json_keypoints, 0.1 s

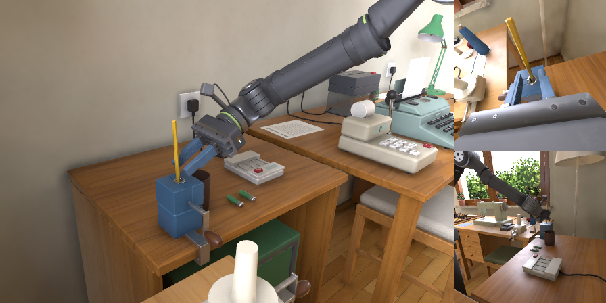R 676 348 886, 3 87 -50, 100 -3 0, 33. Camera 163 694 1169, 69 -62 -38, -65 -76 4
{"arm": {"points": [672.8, 243.9, 945.7, 649.1, 348.6, 885.8, 702.5, 347.0, 885.6]}}

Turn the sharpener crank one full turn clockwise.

{"arm": {"points": [669.1, 231.7, 960.7, 645.9, 333.2, 895.3, 699.3, 331.3, 895.3]}}
